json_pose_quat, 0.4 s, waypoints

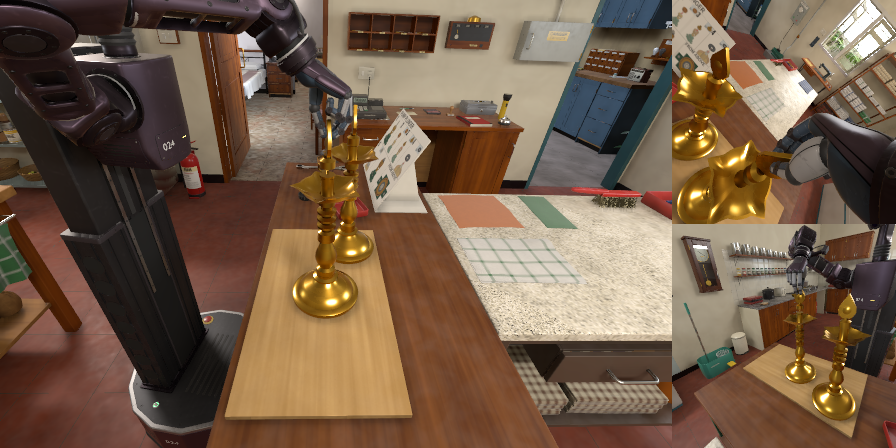R 505 -117 1229, 0 -1 -100, 94 35 0, 3, tips 13 30 104, 20 47 105, 5 45 105, -9 36 47, -18 35 43. Base. Camera 591 -657 1395, -10 83 -55, 99 15 3
{"arm": {"position": [0.505, -0.117, 1.229], "rotation": [0.005, 0.570, 0.821, -0.003], "gripper": 0.003, "thumb": [0.013, 0.030, 0.104], "index": [0.020, 0.047, 0.105], "middle": [0.005, 0.045, 0.105], "ring": [-0.009, 0.036, 0.047], "little": [-0.018, 0.035, 0.043]}, "base": [0.000, 0.000, 0.000]}

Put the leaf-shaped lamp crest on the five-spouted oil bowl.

{"arm": {"position": [0.505, -0.117, 1.223], "gripper": 0.000, "thumb": [0.014, 0.044, 0.099], "index": [0.018, 0.040, 0.102], "middle": [0.004, 0.037, 0.100], "ring": [-0.009, 0.035, 0.047]}, "base": [0.000, 0.000, 0.001]}
